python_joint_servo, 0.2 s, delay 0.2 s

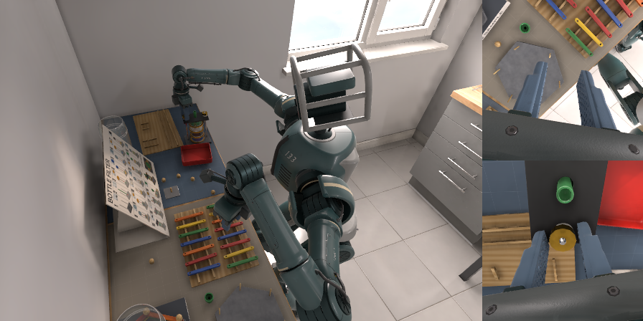R joints 95 57 -86 70 -90 99 163, 528 -427 167, 0 0 -100, -51 86 0, 31. L joints 136 73 -90 120 -55 110 16, 303 287 340, 13 -11 -98, -65 -76 0, 32. Torso joints 333. Base. Camera 296 734 979, -2 -72 -69, -100 2 2
right.servo_j([1.663, 0.993, -1.494, 1.229, -1.572, 1.728, 2.843])
right.gripper.move(0.031)
left.servo_j([2.380, 1.269, -1.570, 2.101, -0.963, 1.914, 0.288])
left.gripper.move(0.032)
torso.move(0.333)
base.move(0.000, 0.000, 0.000)

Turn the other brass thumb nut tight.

right.servo_j([1.658, 0.989, -1.477, 1.221, -1.577, 1.742, 2.160])
